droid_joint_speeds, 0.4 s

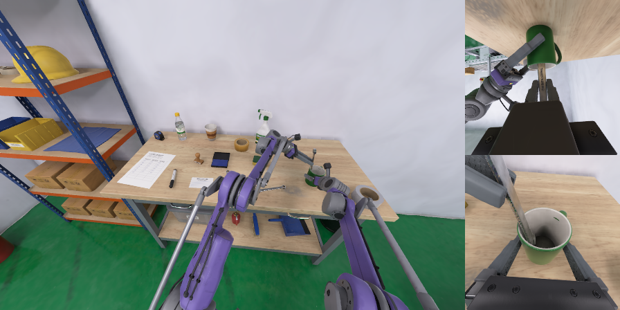R joints -25 52 100 21 31 150, 739 233 44, 63 52 -57, 64 -77 0, 78. L joints 24 46 92 67 76 89, 707 273 145, 53 -72 -45, 81 59 0, 17. Torso joints 292. Camera 13 66 682, 49 60 -63, 77 -64 0

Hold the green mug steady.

[0.00, 0.00, 0.00, 0.00, 0.00, 0.00, 0.15, -0.01, 0.01, 0.07, 0.00, -0.01, 0.00, 1.00, 0.000]
